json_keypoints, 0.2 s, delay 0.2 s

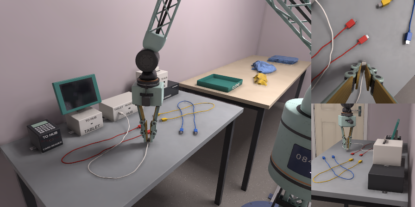R 438 -555 863, 0 0 -100, -56 83 0, 14. Camera 1011 -2 1358, -69 -61 -39, -67 74 1
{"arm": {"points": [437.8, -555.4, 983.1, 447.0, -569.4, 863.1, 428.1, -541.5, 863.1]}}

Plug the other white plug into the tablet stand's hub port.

{"arm": {"points": [470.2, -611.5, 1025.0, 477.8, -617.9, 905.0, 462.6, -605.0, 905.0]}}
